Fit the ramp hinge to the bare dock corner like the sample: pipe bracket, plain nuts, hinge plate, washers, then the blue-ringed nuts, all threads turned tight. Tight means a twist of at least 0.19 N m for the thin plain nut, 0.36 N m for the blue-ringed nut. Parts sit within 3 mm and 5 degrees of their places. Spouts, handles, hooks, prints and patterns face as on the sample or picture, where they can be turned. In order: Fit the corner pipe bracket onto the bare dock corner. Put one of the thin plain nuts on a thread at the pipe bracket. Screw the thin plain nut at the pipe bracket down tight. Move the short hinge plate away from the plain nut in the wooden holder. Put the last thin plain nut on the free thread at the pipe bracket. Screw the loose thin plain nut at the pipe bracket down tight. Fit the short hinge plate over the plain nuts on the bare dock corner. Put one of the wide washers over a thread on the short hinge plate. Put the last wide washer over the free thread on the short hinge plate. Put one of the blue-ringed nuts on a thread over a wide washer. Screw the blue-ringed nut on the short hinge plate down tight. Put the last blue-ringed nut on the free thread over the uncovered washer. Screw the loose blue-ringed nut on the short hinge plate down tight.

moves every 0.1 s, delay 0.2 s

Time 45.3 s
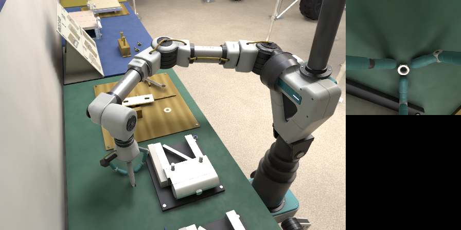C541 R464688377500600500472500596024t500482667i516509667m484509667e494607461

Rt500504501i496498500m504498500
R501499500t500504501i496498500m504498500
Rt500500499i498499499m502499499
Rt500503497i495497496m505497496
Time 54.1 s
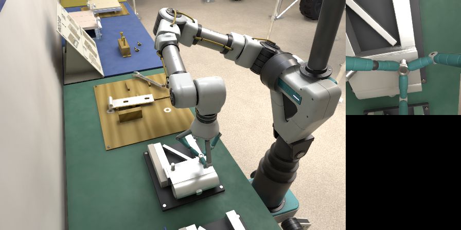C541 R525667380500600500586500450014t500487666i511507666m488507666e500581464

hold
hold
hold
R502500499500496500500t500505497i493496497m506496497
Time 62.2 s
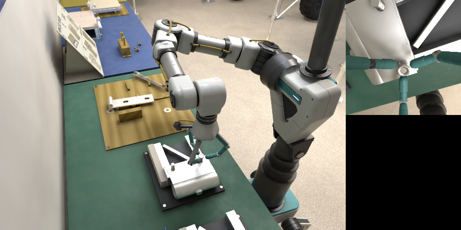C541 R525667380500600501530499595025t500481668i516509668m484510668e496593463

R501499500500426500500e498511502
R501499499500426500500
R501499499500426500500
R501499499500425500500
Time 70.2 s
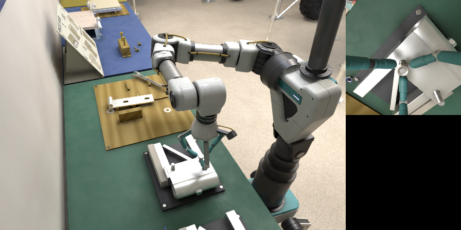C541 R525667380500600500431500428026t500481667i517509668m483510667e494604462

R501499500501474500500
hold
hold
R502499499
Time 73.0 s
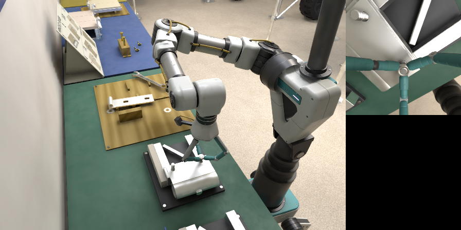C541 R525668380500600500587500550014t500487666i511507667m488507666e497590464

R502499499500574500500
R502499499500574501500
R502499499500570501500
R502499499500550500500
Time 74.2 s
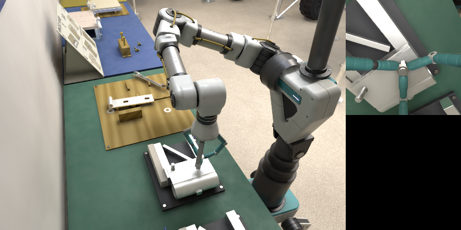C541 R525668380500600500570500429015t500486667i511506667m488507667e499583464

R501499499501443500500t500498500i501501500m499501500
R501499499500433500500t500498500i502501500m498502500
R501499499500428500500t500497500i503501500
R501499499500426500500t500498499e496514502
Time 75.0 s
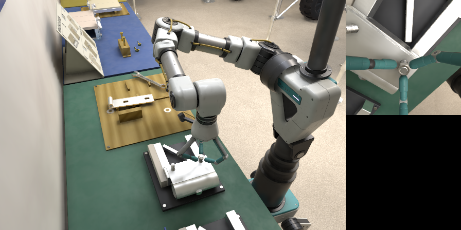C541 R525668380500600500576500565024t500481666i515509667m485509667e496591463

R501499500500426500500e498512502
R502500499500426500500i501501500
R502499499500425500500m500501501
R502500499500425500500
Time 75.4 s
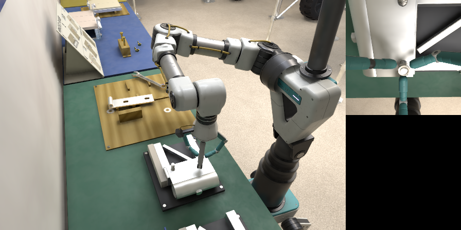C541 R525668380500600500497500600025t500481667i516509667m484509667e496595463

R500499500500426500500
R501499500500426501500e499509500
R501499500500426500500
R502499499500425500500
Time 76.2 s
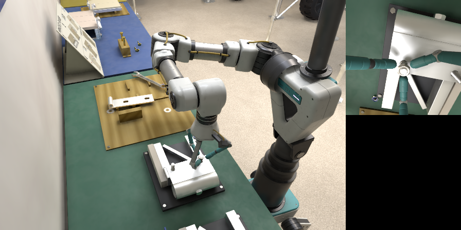C541 R525668380500600500403500475026t500481667i517510667m484510668e494603463

R501499500501426501500
R501499500500430500500
R502499499500450500500
R501500499500474500500
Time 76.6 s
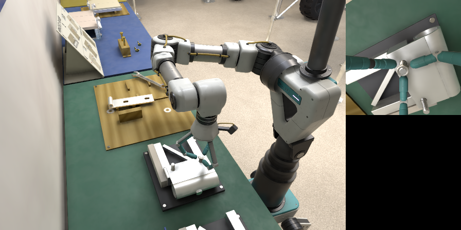C541 R525668380500600500458500409026t500481667i517510667m484510668e494606462

hold
R501499499
hold
hold
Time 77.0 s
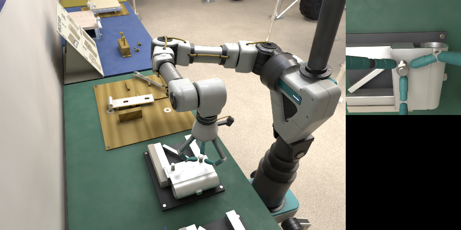C541 R525668380500600500479500402026t500481667i517510667m484510668e494607462

hold
R501499500
R501500500
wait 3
R501499500500503500500t500503500i498499500m502498500
R501499500500508500500t500505500i496497500m504497500
R502499499500524500500t500505500m504497500e501494502
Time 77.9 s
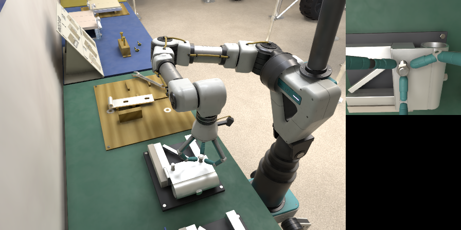C541 R525668380500600500479500402025t500481667i517510667m484510668e494607462

R502499499500541500500t500505500i496498500m505497500
R502499499500557500500t500499500i495498500m500500499
R501499499500567500500t500503498i497499498m504498497
R501499499500572500500t500506496i494496496m508495495
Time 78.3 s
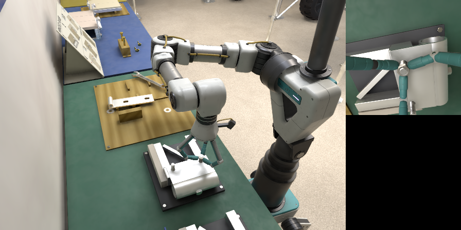C541 R525668380500600500449500414016t500486668i513507668m487508669e494605462

R501499500500574500500t500509495i492495494m511494494
R502499500500574501500e501491503
R502499499500574500500m509494495
R502499499500575500500t500507496i491496495m508494495
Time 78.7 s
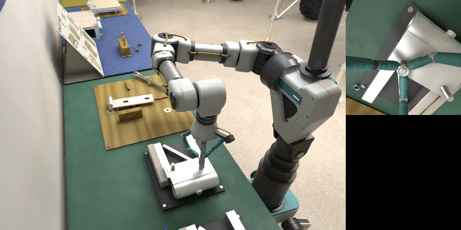C541 R525668380500600500402500482014t500487667i512506667m489507667e494603463

R501499499500575500500e501491504
R501499500500575500500
R501498500500574501500
R501499500500574501500
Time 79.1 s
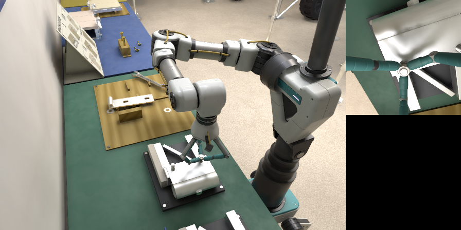C541 R525668380500600500425500566014t500487667i512507667m489507667e495599463

R502499500500574500500e502489504
R502499500500575500500
R502498500500575500500
R502498500500575500500
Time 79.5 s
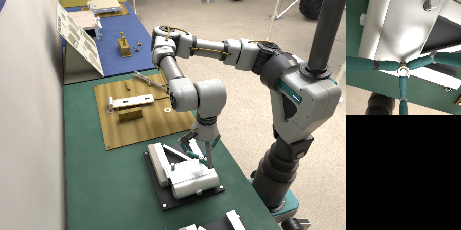C541 R525668380500600500504500600014t500487667i512506667m489507667e496595464

R502498500500574501500
R502498500500574501500e503487503
R502499499500574501500
R502499499500575500500
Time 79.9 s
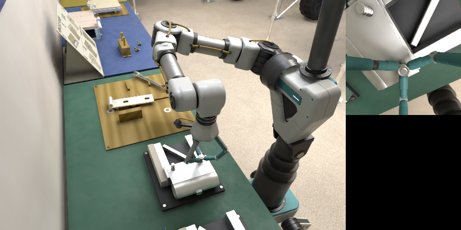C541 R525668380500600500581500559014t500487667i512506667m488507667e496591464

R502499499500575500500
R502498499500575500500e504486502
R502498500500570501500
R502498499500549501500
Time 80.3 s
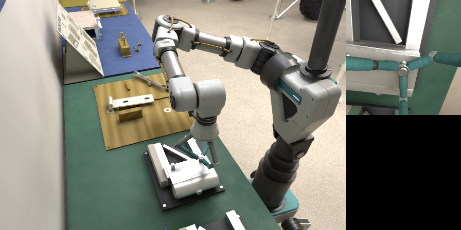C541 R525669380500600500596500473014t500487667i512506667m488507667e498586464

R502499499500526500500
hold
hold
hold
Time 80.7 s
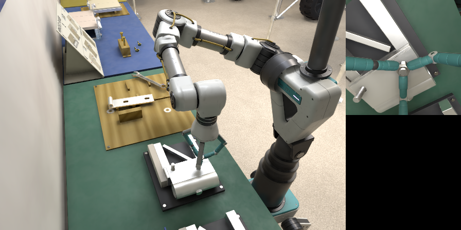C541 R525669380500600500568500427014t500487667i512506667m488507667e499584464

R502498499500496501500t500505497i494496496m506496496
R502498499500491501500t500502499i498499499m502499499
R502498499500475501500t500499500i500501500m500501500
R501498499500459500500t500499500i501501500m499501500
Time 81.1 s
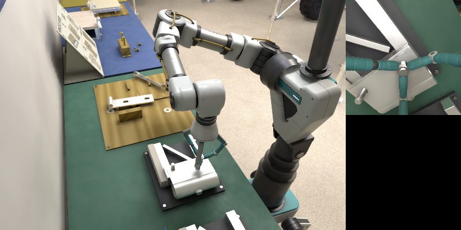C541 R525669380500600500569500428015t500486667i512506667m488506667e499584464

R501499499500443500500t500499500i502501500m499501500e496513503
R501499500500433500500t500498500i503501500m498501500
R501499500500428501500t500497500i503501500m498502500
R501499499501426501500t500498499m498502500
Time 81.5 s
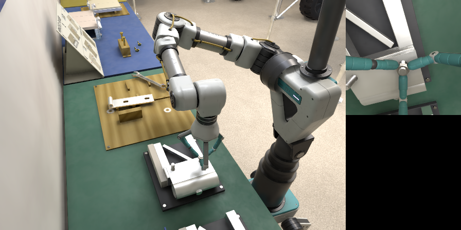C541 R525668380500600500596500471019t500484667i513508667m486507667e497587464

R501499499501426501500e497512500
R501500499501425500500i501501500
R502499500500425500500t500500501
R501500500500425500500
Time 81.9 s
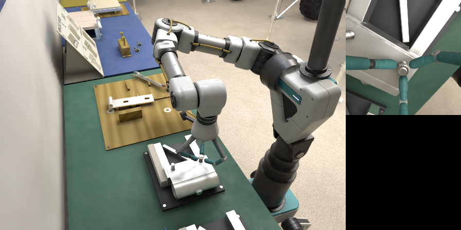C541 R525668380500600500583500555024t500481666i516509667m484509668e496592463

R501499500500426500500
R501499499500426500500e498511501
R502499499500426500500
R501499499500426500500
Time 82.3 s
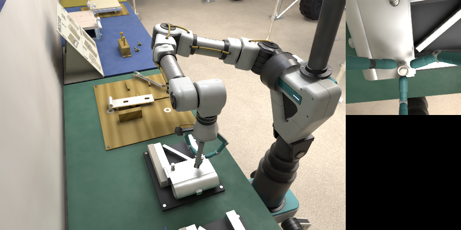C541 R525668380500600500508500600025t500481667i516509667m484510668e495597463

R501499499500425500500
R501499499500425500500
R501499500500425500500e499509501
R501499499500426500500
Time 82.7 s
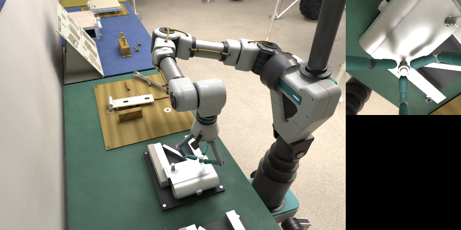C541 R525668380500600500427500569025t500481667i516509667m484510668e495601463

R501499500500426501500
R501500499500426500500
R501499499500425500500e499509501
R502499499501425500500
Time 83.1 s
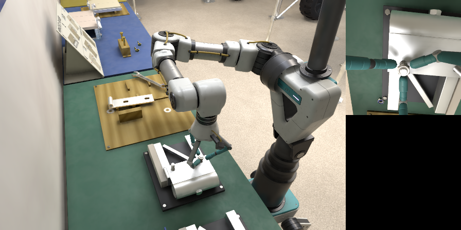C541 R525668380500600500401500486025t500481667i516509667m484510668e494603463

R502499500501426501500
R502499500500430500500
R501499499500451500500
R500499500500474500500
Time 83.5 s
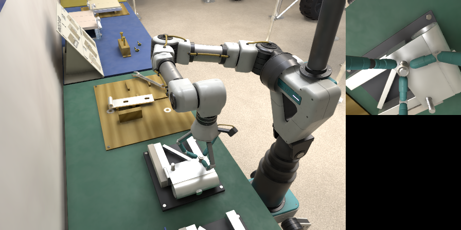C541 R525668380500600500449500414025t500481667i516509667m484510668e494606462

R501499499
hold
hold
R501499499500503500500t500503500i498499500m503499500
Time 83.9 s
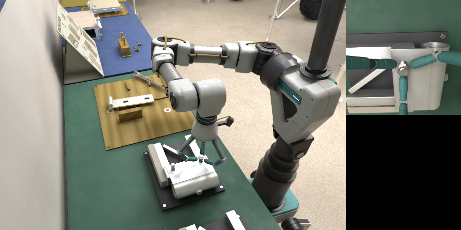C541 R525668380500600500480500402025t500481667i516509667m484510668e494607462

R501499500500509500500t500505500i496498500m504497500
R501499500500524500500t500505500m504497500e501495503
R501499500500541500500t500505500i496498500m504497500
R501499499500557500500t500499500i496498501m500500499
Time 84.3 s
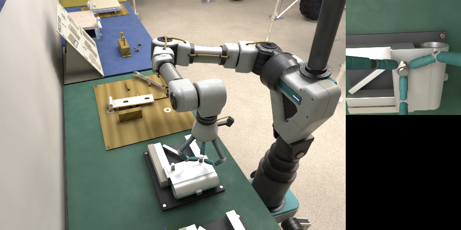C541 R525668380500600500473500404018t500485668i514508667m486508668e494606462

R501500499500567500500t500503498i497498498m503498497
R501500499500572500500t500506496i494496496m507495495
R501500500500574500500t500509495i491495494m510493495e501492503
R501499500500575500500m509494495
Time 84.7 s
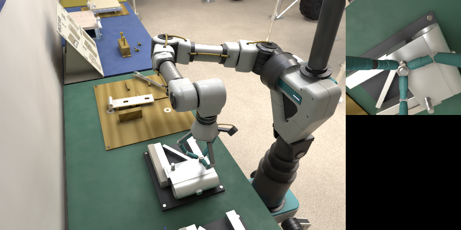C541 R525668380500600500419500441016t500486667i512507667m487508667e494604462

R501499500500575500500
R501499499500574500500
R501499499500574501500
R502499499500574501500e501490504
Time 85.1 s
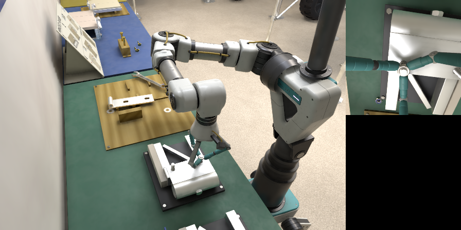C541 R525669380500600500404500527014t500487667i512507667m489507667e495601463

R502499500500575500500
R502499500500575500500
R502499500500575500500
R502499500500574500500e502489504
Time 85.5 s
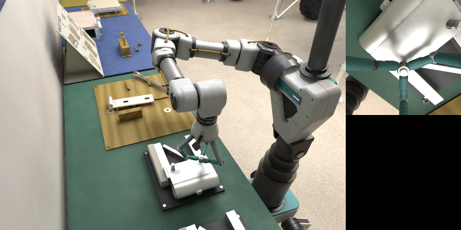C541 R525669380500600500461500592014t500487667i512506667m489507667e495598463

R502499500500574501500
R502499500500574501500
R502499500500575501500
R502499500500575500500e503488503
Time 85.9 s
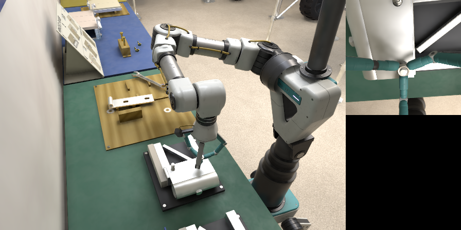C541 R525669380500600500547500588014t500487667i512506667m489507667e496594463

R502499500500575500500
R502498499500574500500
R502499499500574501500
R502499499500574501500m508495496
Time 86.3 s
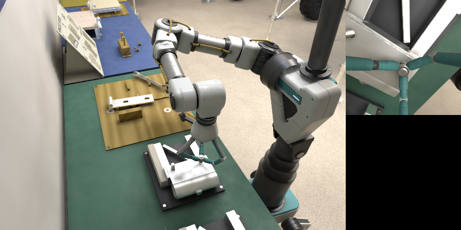C541 R525669380500600501598500518014t500487667i512506667m488507667e497589464

R502499499500570501500e504485502
R502498499499550500500
hold
R502498499500508500500t500506497i493497496m506495497
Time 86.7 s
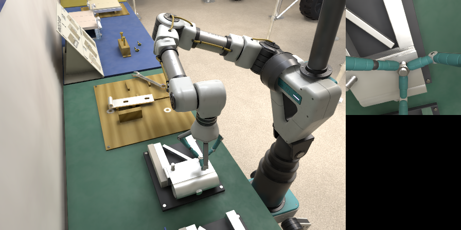C541 R525669380500600500578500437014t500487667i512506667m488507667e498584464

Rt500507496i492496495m507495496
Rm508495496
Rt500505498i495497497m505497498
R501499499500497500500t500502499i498499499m502499499
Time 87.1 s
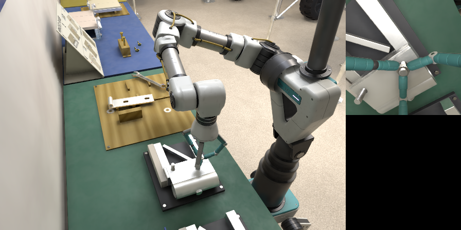C541 R525669380500600500568500427014t500487667i511507666m488506667e499584464

R501499499500492500500t500499500i501500500m499500500
R501499499500476500500i501501500m499501500
R501499499500459501500t500498500i502501500m499501500
R501499499500443501500t500498500i502501500m498502500
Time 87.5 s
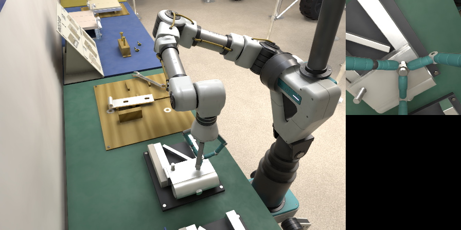C541 R525669380500600500572500431017t500485667i512507667m486507668e498585464

R501499500500433500500t500497500i503501500m497502500
R501499500501428500500i502501500e496514502
R501499500501426500500
R501499499500426501500
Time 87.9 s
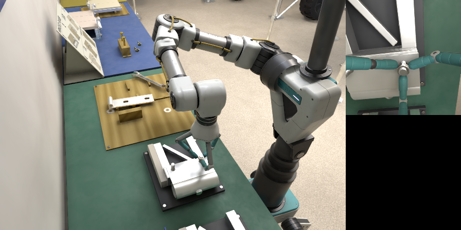C541 R525669380500600500600500492023t500482668i515509667m484509668e497590464

R502499499500426500500
R502500499500426500500i501500500e497513502
R501499499500425500500
R501499499500425500500
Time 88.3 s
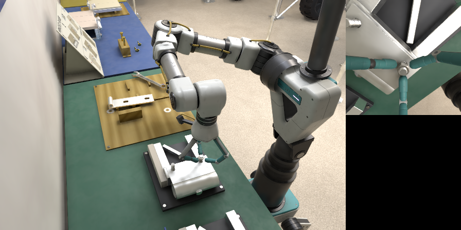C541 R525669380500600500569500573025t500481668i516509667m483509668e496594463

R501499500500425500500
R501499500500426500500e498512503
R501499500500426500500
R501499499500426500500
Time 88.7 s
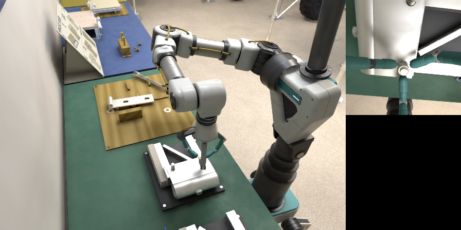C541 R525669380500600500486500599025t500481668i516509667m483509668e495598463

R502500499500426500500
R501500499500425500500e499509501
R501499499500425500500
R501499500500425501500
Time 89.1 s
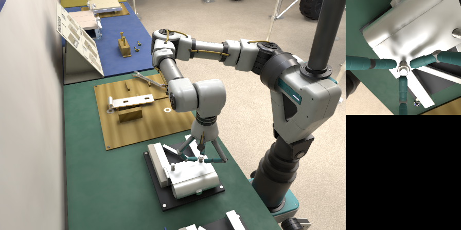C541 R525669380500600500414500551025t500481668i516509667m483509668e495602463

R501499500500426500500
R501499499500426500500
R502499499501426500500e499507500
R502499499500425500500
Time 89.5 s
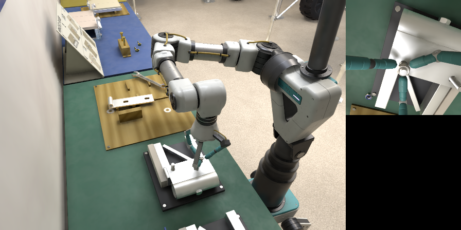C541 R525669380500600500406500465025t500481668i516509667m483509668e494605463

R501499499500429500500
R501499500500450500500
hold
hold
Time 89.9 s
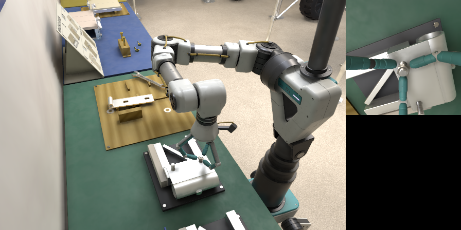C541 R525669380500600500467500406025t500481668i516509667m483509668e494607462

hold
R501499499
Rt500503500i498499500m503499500
R501499499500503500500t500505500i496498500m505498500
R501499499500508500500t500505500m505498500
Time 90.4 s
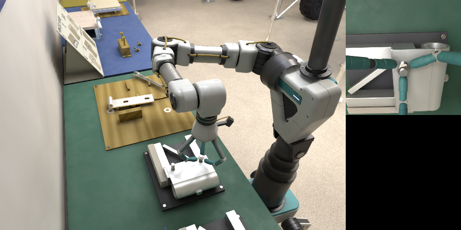C541 R525669380500600500479500402025t500481668i516509667m483509668e494607462

R501499499500524500500t500505500i496498500m505497500
R501499499500541501500t500500499i496498501m500500499e500495502
R501499499500557501500t500502498i498499499m502498498
R502500499500567500500t500506496i495497496m506496496
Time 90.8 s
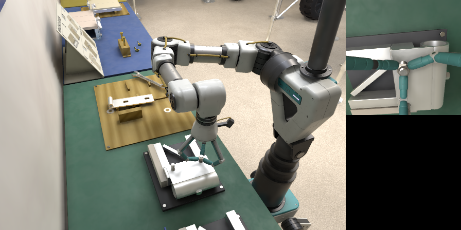C541 R525669380500600500463500407016t500486668i513507668m488508668e494606462

R501500500500572500500t500509495i492496494m510494494e501493504
R501499500500574500500i491496495
R501499499500574500500m509494495
R501499499500575500500
